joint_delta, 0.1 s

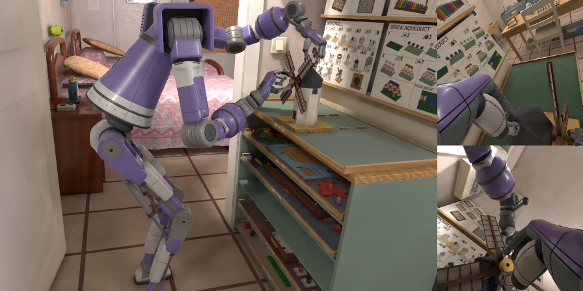R joints 31 19 -38 110 63 44 -69, 521 -64 1000, 100 0 1, -1 8 100, 29, tips 15 24 124, 24 69 125, 6 69 125, -10 43 56. L joints 108 6 -50 68 63 -84 0, 617 -65 1073, 0 0 -100, -64 77 0, 5, tips 15 -31 125, 16 -59 126, 6 -44 74, -10 -40 66. Torso joints 409. Base. Camera -168 -1327 1235, 29 89 -35, 96 -29 5

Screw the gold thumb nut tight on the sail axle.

R493580542567518310304501t500499500i500500500m500501500r500499505 L500500500501500499500495t500495498i502510498m500500499r500500499 B500500500
